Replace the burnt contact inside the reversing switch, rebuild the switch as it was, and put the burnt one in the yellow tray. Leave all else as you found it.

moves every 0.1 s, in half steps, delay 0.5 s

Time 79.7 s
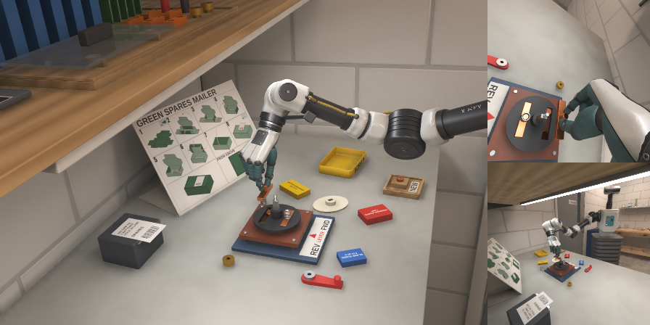C526 R502647530500600500433500426001t515535624i516557626m507544564r490541557l479541552e589621528

R537562573500570500500
R537570573499572502500
R533574567499568502500
R529572558501560503500
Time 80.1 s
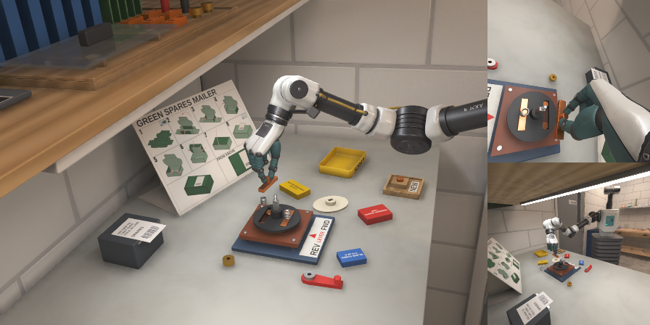C526 R506651539501600500414501450001t515535624i516557626m507545563r490542556l478542551e599623538

R524568546502548501500
R519562532500534500500
R510548516500520500500
R506536505
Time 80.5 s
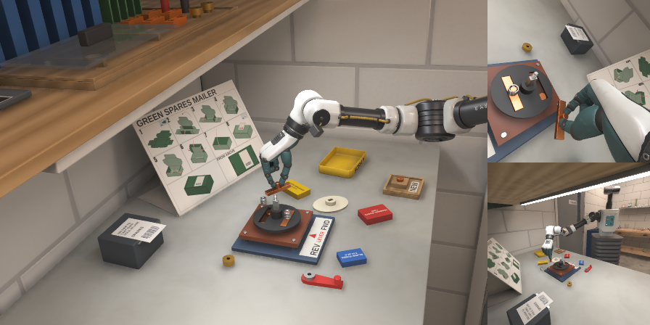C526 R513666554500600499400500496001t515535624i516557626m507545563r489542556l478542551e616624549

R501516498
hold
hold
hold
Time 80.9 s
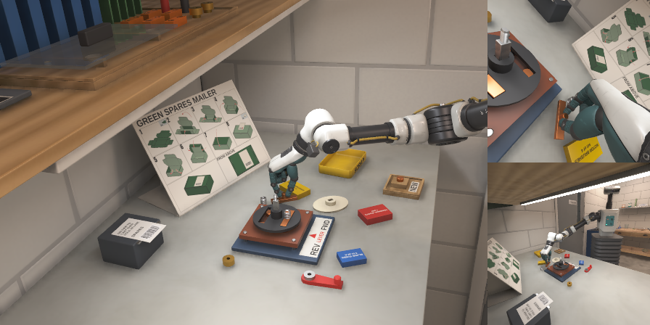C526 R516679561500600499402500518001t515535624i516557626m507545563r489542556l478542551e620629548

hold
Rt500507498i501493498
Rt500502499i500498499
Rt500499500i500501500
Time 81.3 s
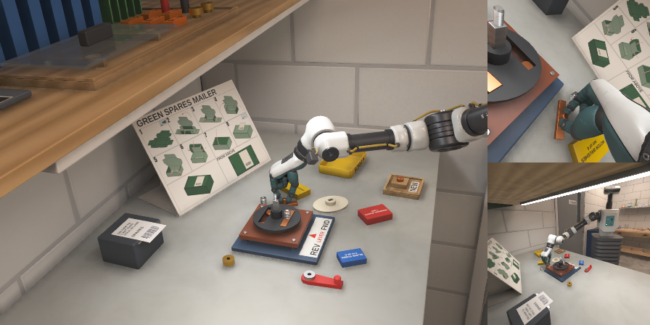C526 R516680561500600500402500518001t515535624i516557626m507545563r489542556l478542551e620631546

Rt500497500i500503500
Rt500495500i499505500
Rt500490500i499511500m500499505r500500503l500499504
Rt500493500i499508500m500499504r500499504l500499503
Rm500499507r500498507l501498506
Rr500500504l501499503
Rm499501504r500500503l500500503
